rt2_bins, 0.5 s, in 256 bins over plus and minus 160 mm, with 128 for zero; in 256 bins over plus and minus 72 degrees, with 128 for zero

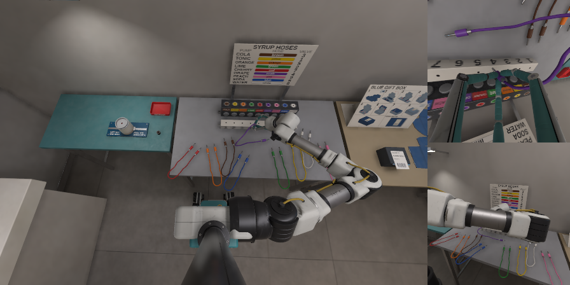R 562 -272 121, 39 34 -86, 32 82 47, 8, tips 0 -8 198, 11 4 199, -11 5 199. Base. Head 0 68. Camera 32 -11 1144, 37 1 -93, 0 -100 -1

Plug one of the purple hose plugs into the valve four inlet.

0 158 136 121 137 138 120 255 128 128 128 128 129 128 128 128 128 128 128 128 128 128
